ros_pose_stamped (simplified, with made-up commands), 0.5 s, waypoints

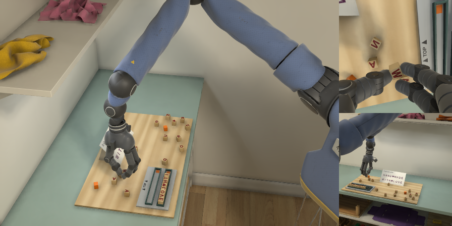R 680 -512 885, 0 14 -99, -67 74 10, 7, tips 0 -16 175, 15 16 178, -15 10 176. Base. Camera 1017 576 1920, -36 -74 -57, -90 43 1
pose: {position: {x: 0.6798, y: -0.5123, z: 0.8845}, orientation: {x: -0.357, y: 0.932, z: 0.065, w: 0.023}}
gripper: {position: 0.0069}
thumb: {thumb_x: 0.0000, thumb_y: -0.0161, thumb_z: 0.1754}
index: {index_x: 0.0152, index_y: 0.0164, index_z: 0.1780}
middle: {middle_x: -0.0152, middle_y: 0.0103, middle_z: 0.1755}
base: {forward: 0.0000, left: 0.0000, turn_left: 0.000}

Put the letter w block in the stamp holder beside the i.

pose: {position: {x: 0.6175, y: -0.5086, z: 0.8844}, orientation: {x: -0.766, y: 0.638, z: 0.070, w: -0.019}}
gripper: {position: 0.0000}
thumb: {thumb_x: 0.0000, thumb_y: -0.0109, thumb_z: 0.1733}
index: {index_x: 0.0152, index_y: 0.0084, index_z: 0.1751}
middle: {middle_x: -0.0152, middle_y: 0.0106, middle_z: 0.1753}
